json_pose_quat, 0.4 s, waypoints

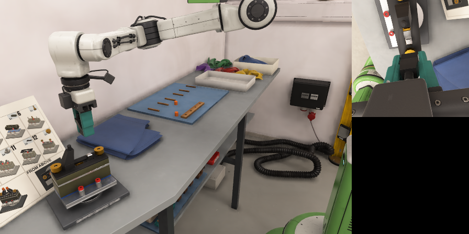R 648 485 1068, 0 0 -100, 96 -28 0, 27. Base. Camera 99 901 1397, 47 -77 -42, -86 -51 -3
{"arm": {"position": [0.648, 0.485, 1.068], "rotation": [0.001, -0.801, -0.598, 0.000], "gripper": 0.027}, "base": [0.000, 0.000, 0.000]}

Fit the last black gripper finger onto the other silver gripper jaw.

{"arm": {"position": [0.647, 0.492, 1.021], "rotation": [0.002, -0.802, -0.598, -0.003], "gripper": 0.001}}
